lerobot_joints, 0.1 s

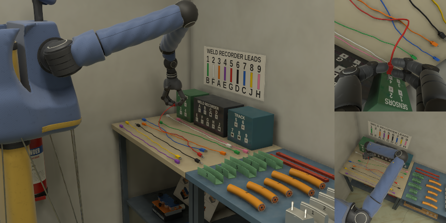R joints 110 17 -122 100 -53 5 55, 809 31 140, 18 13 -98, -47 88 3, 6, tips 0 -15 158, 15 12 159, -15 14 160. Torso joints 764. Base. Camera -503 -1916 739, 52 81 -26, 84 -55 -2
{"j1.pos": 110.0, "j2.pos": 17.0, "j3.pos": -121.6, "j4.pos": 100.4, "j5.pos": -53.1, "j6.pos": 4.8, "j7.pos": 55.3, "grip.pos": 4, "thumb_x.pos": 0.0, "thumb_y.pos": -15.5, "thumb_z.pos": 158.3, "index_x.pos": 15.2, "index_y.pos": 11.6, "index_z.pos": 158.5, "middle_x.pos": -15.2, "middle_y.pos": 13.6, "middle_z.pos": 160.3, "t1.pos": 764.0, "forward.pos": 0.0, "left.pos": 0.0, "turn_left.pos": 0.0}

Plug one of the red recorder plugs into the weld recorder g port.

{"j1.pos": 109.3, "j2.pos": 22.2, "j3.pos": -122.6, "j4.pos": 102.8, "j5.pos": -54.2, "j6.pos": 2.0, "j7.pos": 62.8, "grip.pos": 0, "thumb_x.pos": 0.0, "thumb_y.pos": 1.0, "thumb_z.pos": 148.0, "index_x.pos": 15.2, "index_y.pos": 0.4, "index_z.pos": 152.3, "middle_x.pos": -15.2, "middle_y.pos": -1.0, "middle_z.pos": 152.4, "t1.pos": 764.0, "forward.pos": 0.0, "left.pos": 0.1, "turn_left.pos": 0.0}
